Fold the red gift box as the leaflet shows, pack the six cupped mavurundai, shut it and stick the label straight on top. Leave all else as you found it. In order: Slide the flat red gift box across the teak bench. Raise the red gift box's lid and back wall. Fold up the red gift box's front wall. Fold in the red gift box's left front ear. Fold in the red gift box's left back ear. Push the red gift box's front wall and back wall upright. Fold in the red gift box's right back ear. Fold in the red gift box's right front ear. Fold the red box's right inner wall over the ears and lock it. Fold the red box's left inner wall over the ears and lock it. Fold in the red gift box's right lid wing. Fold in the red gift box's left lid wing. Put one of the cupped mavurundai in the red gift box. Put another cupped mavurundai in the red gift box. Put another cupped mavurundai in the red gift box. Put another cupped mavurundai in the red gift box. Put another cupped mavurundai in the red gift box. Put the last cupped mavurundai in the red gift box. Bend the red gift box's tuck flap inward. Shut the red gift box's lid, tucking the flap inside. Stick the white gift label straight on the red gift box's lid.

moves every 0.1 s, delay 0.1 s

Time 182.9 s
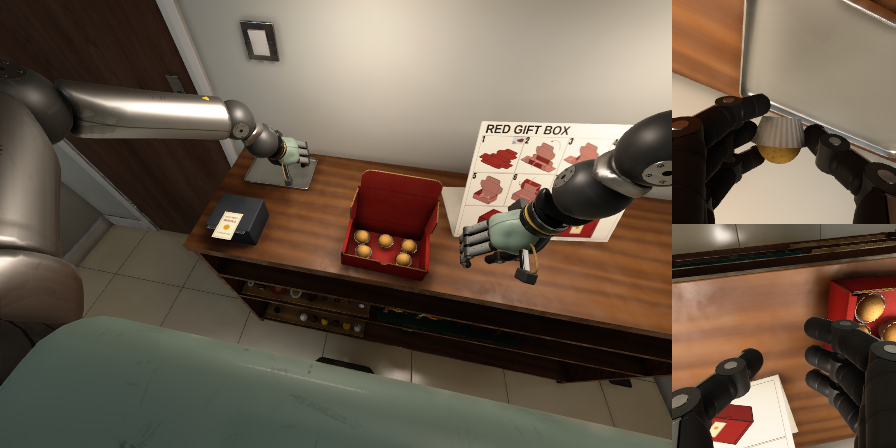C555 R577614311488599511403486519031t500475645i523524647m500524647r477524647e641531256 L469633406518575564403523500033t500524645i523481646m500473647r477479646e403539322 E511555

L498509495504505503500i500499500e494513497
L498511497501502501500e498512500
L498512497e499512500
L498511496
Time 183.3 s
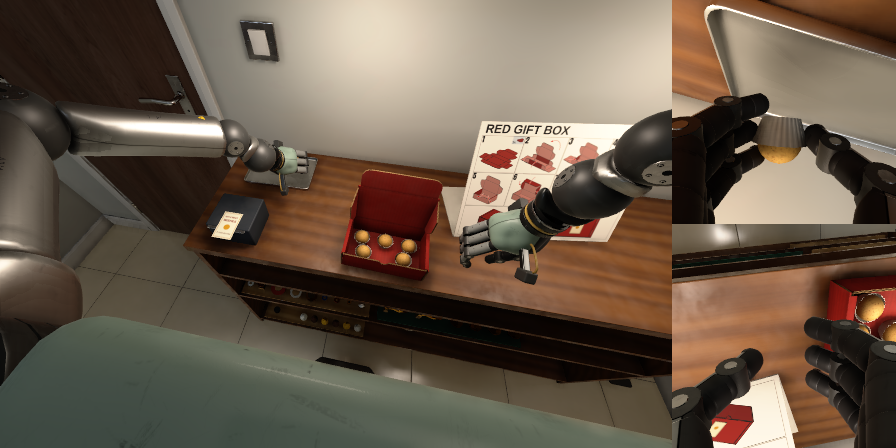C555 R577614311488599511403486519031t500475645i523524647m500524647r477524647e641531256 L468637404519572567402519508033t500524645i523480646m500473647r477479646e399545319 E511555

L498510496
L499505498
hold
hold
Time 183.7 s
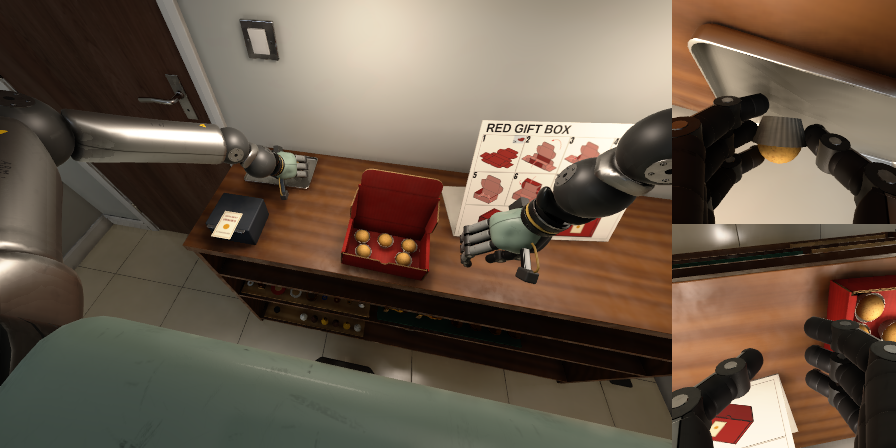C555 R577614311488599511403486519031t500475645i523524647m500524647r477524647e641531256 L467640403519572567402519508033t500524645i523480646m500473647r477479646e398547319 E511555

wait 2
L500500499
L500500500
hold
L500500500501500500500t500493498m500509498r500502499
hold
Lt500492497r500503499
Lt500496499m500505499r500501500
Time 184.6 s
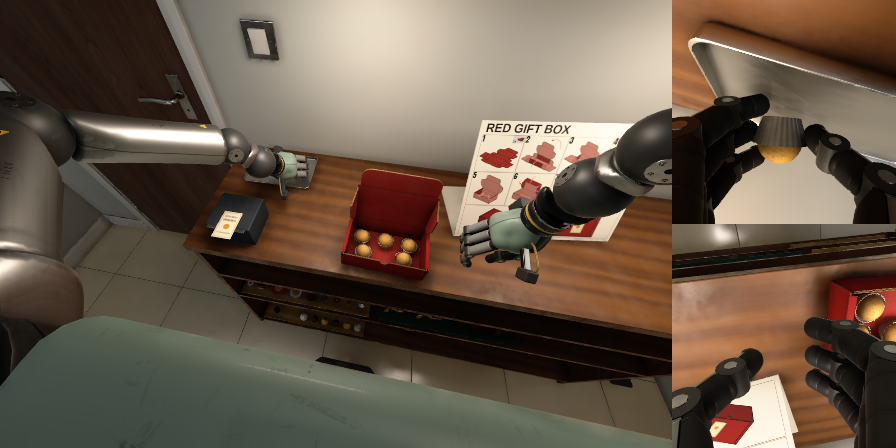C555 R577614311488599511403486519031t500475645i523524647m500524647r477524647e640531256 L467641404519571567402519508033t500524645i523480645m500473647r477479646e398547319 E511555

L499499499t500501500m500501500r500500501
Lm500499500r500499500
Lt500501500i500499500r500499500
Lt500501500i500498500m500499500r500498500
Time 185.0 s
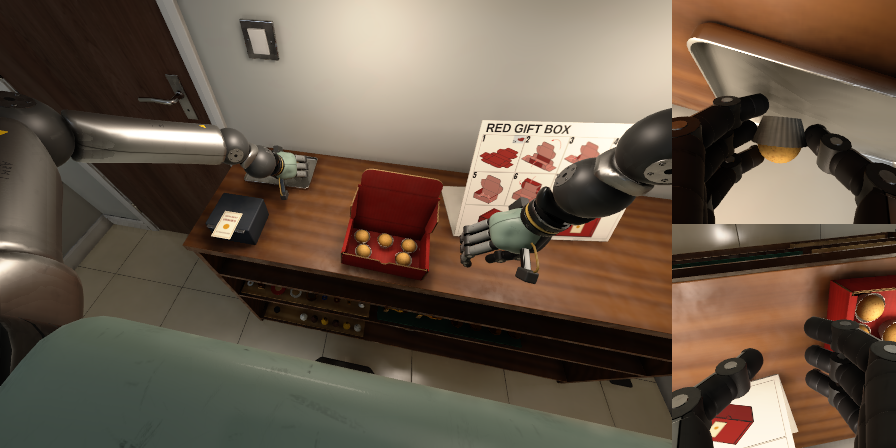C555 R577614311488599511403486519031t500475645i523524647m500524647r477524647e640531256 L467640404519571567402519508036t500525645i523480646m500472648r477478646e398547319 E511555

Lt500502500m500499500r500498500
Lt500506500i500493500m500495500r500495500
Lt500509500i500487501m500493499r500491500
Lt500511500i500485501m500491499r500488500
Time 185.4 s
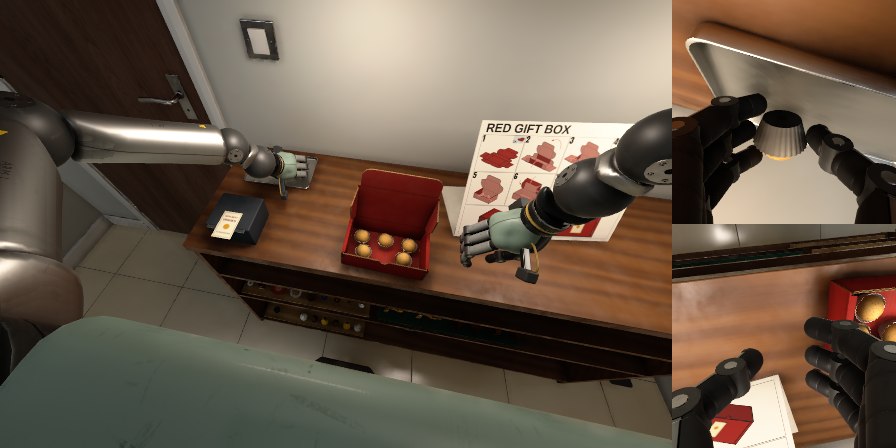C555 R577614311488599511403486519031t500475645i523524647m500524647r477524647e641531256 L467641404519571567402519508041t500528645i523476646m500469648r477475646e398547319 E511555

Lt500511500i500487501m500491500r500488501
Lm500494500
Lm500498500r500495500
hold
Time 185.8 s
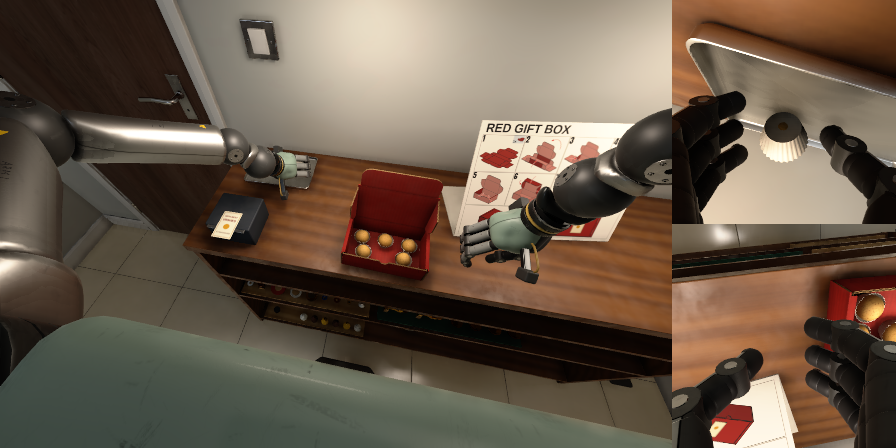C555 R577614311488599511403486519031t500475645i523524647m500524647r477524647e640531256 L467641404519571567402519508060t500538645i523463647m500460647r477463647e398547319 E511555

hold
Lm500501500
L500494500499500500500
L500486500497499501500
L501484502491499503500
